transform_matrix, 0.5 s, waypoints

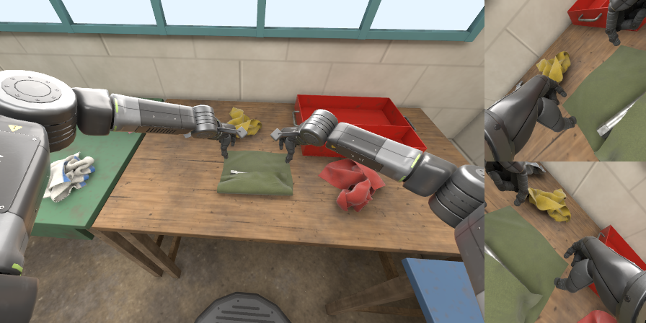R 599 -109 855, -1 4 -100, 97 25 0, 32, tips 15 15 125, 15 79 126, 6 43 74, -10 40 66, -21 39 60. L 605 89 854, 0 -4 -100, -96 26 -1, 32, tips 15 -14 124, 15 -79 126, 6 -44 74, -10 -40 66, -22 -39 60. Base. Head 4 46. Camera 96 5 1373, 66 5 -75, 7 -100 0
right matrix: -0.255 0.967 -0.007 0.599 0.966 0.255 0.037 -0.109 0.038 0.003 -0.999 0.855; gripper: 0.032; thumb: 0.015 0.015 0.125; index: 0.015 0.079 0.126; middle: 0.006 0.043 0.074; ring: -0.010 0.040 0.066; little: -0.021 0.039 0.060
left matrix: -0.265 -0.964 0.001 0.605 -0.964 0.264 -0.040 0.089 0.038 -0.012 -0.999 0.854; gripper: 0.032; thumb: 0.015 -0.014 0.124; index: 0.015 -0.079 0.126; middle: 0.006 -0.044 0.074; ring: -0.010 -0.040 0.066; little: -0.022 -0.039 0.060
base: 0.000 0.000 0.000
head: 0.070 0.804

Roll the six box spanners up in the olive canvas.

right matrix: -0.254 0.967 -0.023 0.607 0.963 0.255 0.083 -0.108 0.086 -0.001 -0.996 0.817; thumb: 0.015 0.014 0.125; index: 0.015 0.080 0.126; ring: -0.010 0.040 0.065
left matrix: -0.264 -0.964 -0.007 0.609 -0.960 0.264 -0.089 0.089 0.088 -0.017 -0.996 0.818; thumb: 0.016 -0.015 0.125; middle: 0.006 -0.043 0.074
head: 0.072 0.804
